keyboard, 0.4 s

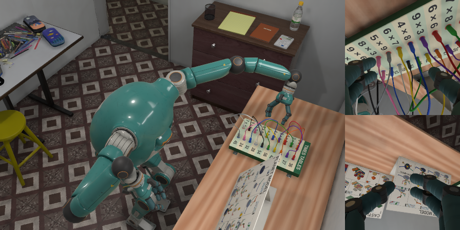R -41 1113 636, 50 86 -4, -1 4 100, 22, tips 0 -20 145, 12 19 146, -12 19 146. L 550 1301 1236, -32 83 -46, 57 -22 -79, 79, tips 0 49 146, 12 -47 147, -12 -48 147. Base. Camera 2193, 0 72 69, 100 0 0

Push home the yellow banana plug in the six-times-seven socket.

L> d13 r42 w19
